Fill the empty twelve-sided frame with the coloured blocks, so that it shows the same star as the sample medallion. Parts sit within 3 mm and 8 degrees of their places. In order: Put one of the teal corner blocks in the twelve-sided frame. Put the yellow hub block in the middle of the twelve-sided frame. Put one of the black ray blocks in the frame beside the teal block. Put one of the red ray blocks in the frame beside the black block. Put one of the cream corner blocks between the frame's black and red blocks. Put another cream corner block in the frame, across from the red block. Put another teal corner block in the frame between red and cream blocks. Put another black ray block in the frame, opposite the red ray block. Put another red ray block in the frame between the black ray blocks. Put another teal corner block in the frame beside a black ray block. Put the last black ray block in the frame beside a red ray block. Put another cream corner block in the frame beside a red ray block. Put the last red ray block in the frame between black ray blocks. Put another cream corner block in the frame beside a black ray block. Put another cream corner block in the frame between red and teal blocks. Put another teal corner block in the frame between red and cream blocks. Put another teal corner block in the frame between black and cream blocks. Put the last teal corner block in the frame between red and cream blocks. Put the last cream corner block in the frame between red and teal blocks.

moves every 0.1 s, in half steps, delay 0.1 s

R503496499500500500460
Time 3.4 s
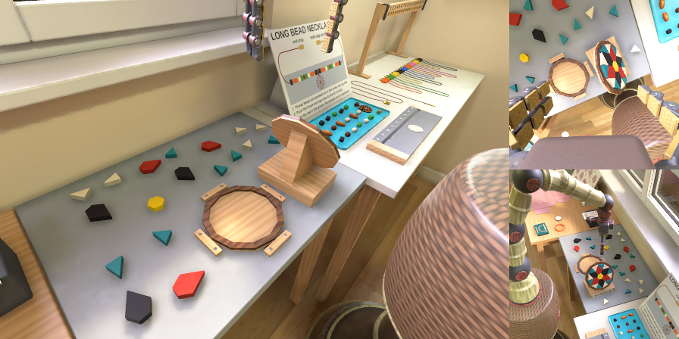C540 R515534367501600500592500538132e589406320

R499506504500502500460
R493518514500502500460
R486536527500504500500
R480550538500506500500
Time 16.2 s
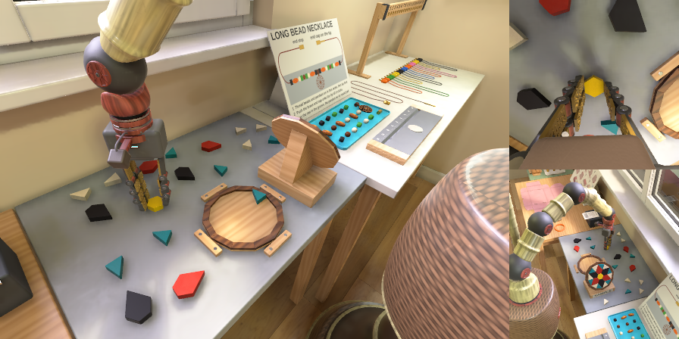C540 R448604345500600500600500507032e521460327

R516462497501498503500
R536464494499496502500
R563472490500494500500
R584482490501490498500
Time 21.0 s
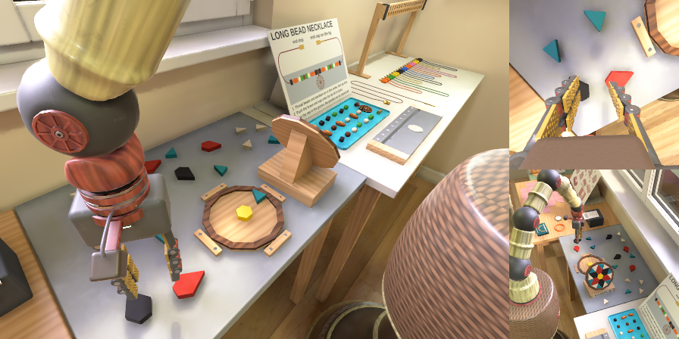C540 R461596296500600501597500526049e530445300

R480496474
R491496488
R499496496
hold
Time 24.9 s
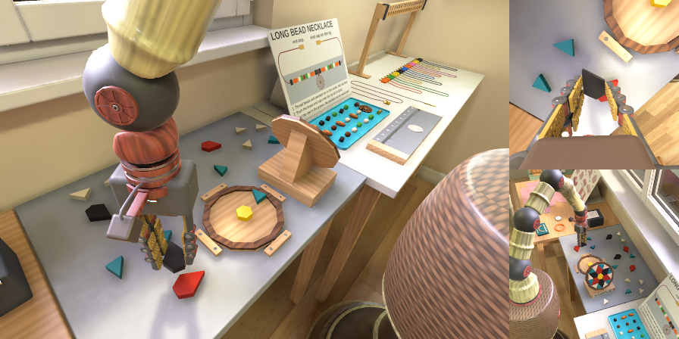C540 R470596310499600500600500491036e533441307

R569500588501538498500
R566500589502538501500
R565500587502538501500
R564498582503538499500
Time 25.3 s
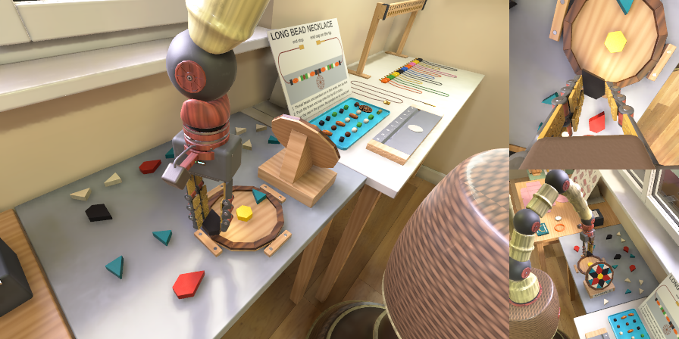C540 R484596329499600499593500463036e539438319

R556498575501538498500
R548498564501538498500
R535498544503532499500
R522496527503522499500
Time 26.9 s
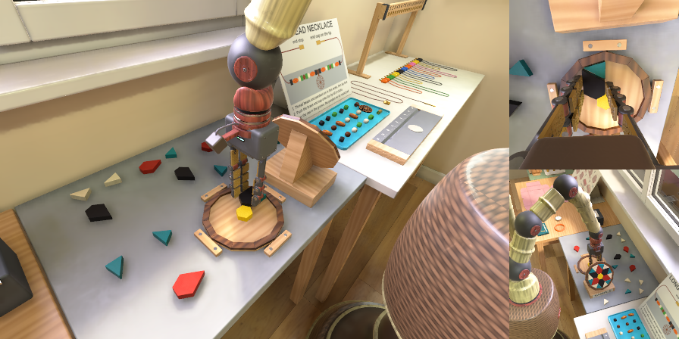C540 R499601348500600500572500431036e544438331

R502506501
hold
hold
hold
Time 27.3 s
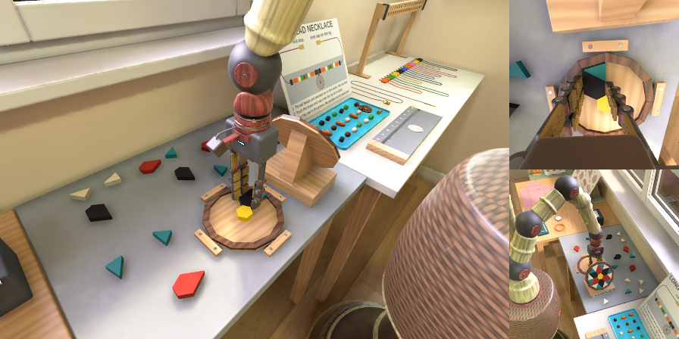C540 R499603348500600500572500431036e543439332

hold
R503496499500500500505
hold
hold
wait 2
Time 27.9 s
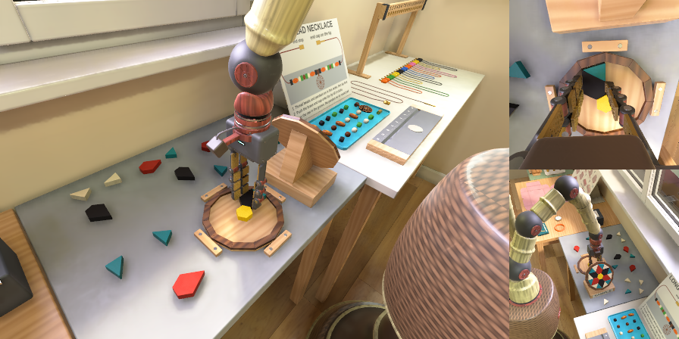C540 R499603348500600500572500431041e543439332

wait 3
R503486499499502502507
R500474500500500500500
R487464506502496501500
R470464513504492499500
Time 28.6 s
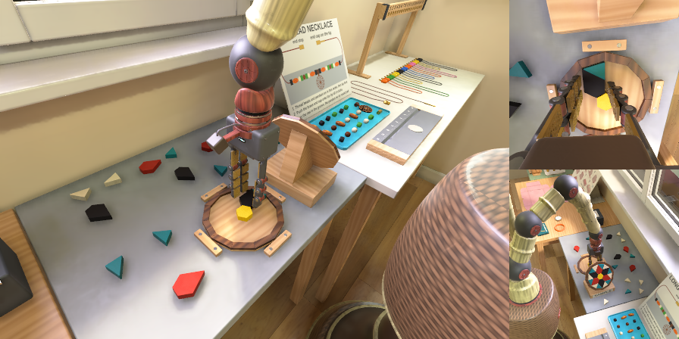C540 R499600348500600500572500431042e544438331

R446470521505488498500
R428480530507484498500
R417490536509482499500
R413494537509480499500
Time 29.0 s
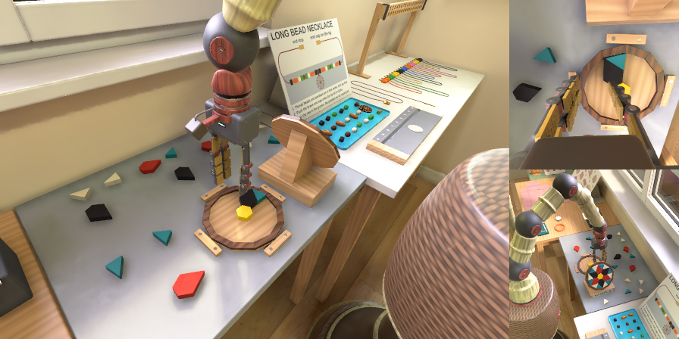C540 R488595353501600504578502437048e542438330

R410498538511478500500
R408498537511476500500
R410498538511476500500
R409498540512476502500
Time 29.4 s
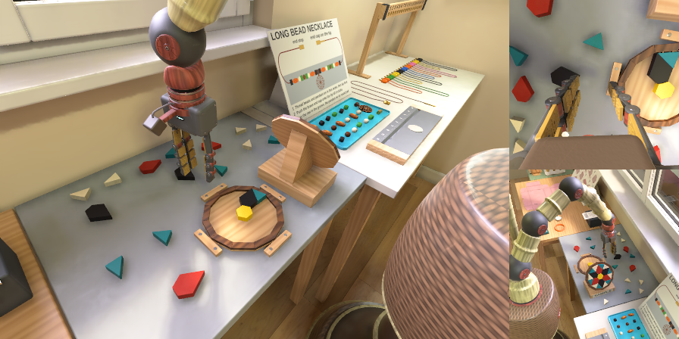C540 R468595361501599510587504451048e533447332

R410498538511476504500
R413498537511478504500
R422498534509480503500
R434498530509482503500
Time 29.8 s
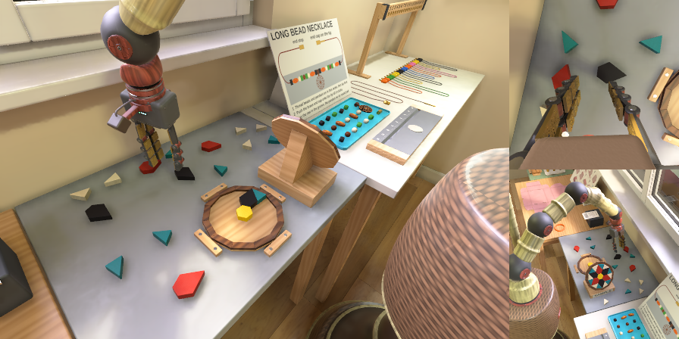C540 R448595370498598518594508467048e525457333

R452496521507486505500
R471496511505490504500
R488496504
hold
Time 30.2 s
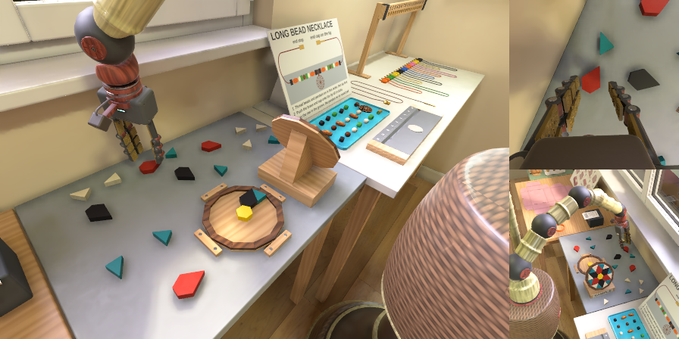C540 R436596375495597522597510477048e521464334

hold
hold
R502508505
R500520511
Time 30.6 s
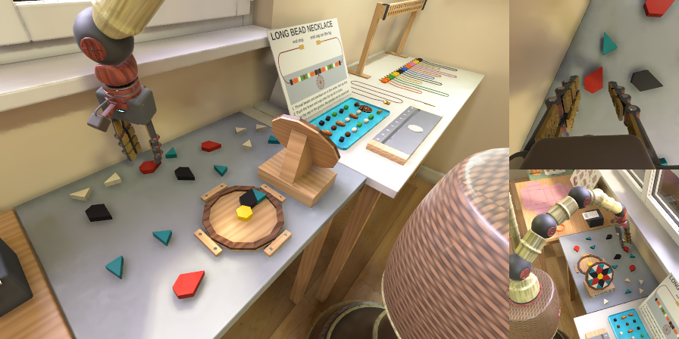C540 R436596375494597522597511478048e521464334

R502530513500498500500
R500530513
R502524507
R501512503
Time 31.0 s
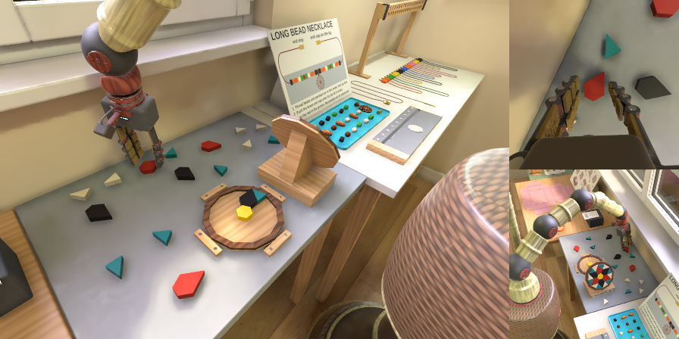C540 R435602377495597522597510479048e519469336

R502502501
R504498499
hold
hold
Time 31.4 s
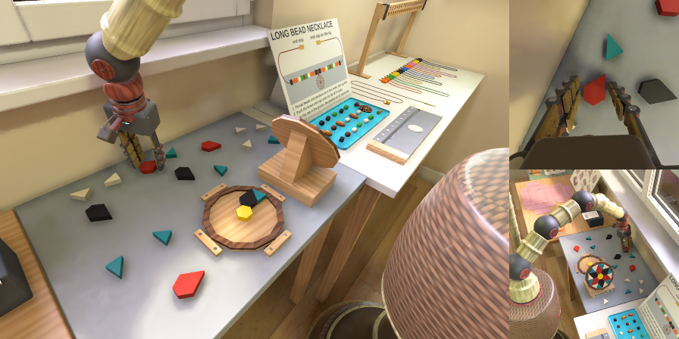C540 R435604378494597522597511479048e518471336

R503496499500500500485
hold
hold
hold
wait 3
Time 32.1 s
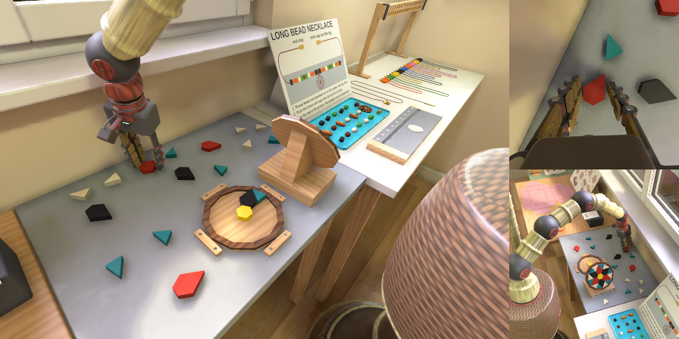C540 R435604378494597522597510479040e518471336

hold
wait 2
R503490499
R504486495
R508488484
